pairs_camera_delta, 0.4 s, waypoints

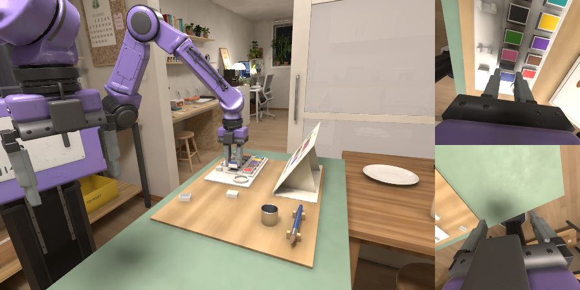R -202 49 333, 5 95 31, -68 26 -69, 94. L 58 58 813, 5 95 31, 90 9 -42, 31. Base. Camera 371, -5 -95 -31

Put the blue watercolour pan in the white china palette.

R: position x=+0 y=+1 z=-1 | L: position x=-1 y=+5 z=+8 rotation rx=+0.3 ry=+0.5 rz=+0.1 grip=-7 | base forward=+0 left=+0 turn_left=+0.0
